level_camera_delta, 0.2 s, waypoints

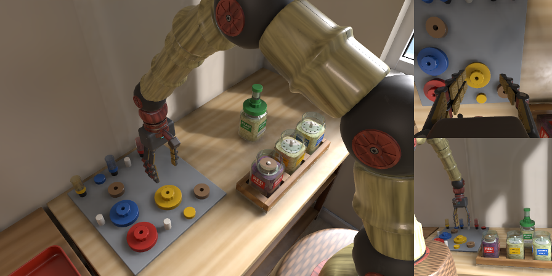R -141 723 612, 2 100 -1, 70 -1 71, 72. Base. Camera 854, -1 70 72, 100 1 0

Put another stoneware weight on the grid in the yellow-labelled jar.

R439520499500500502500
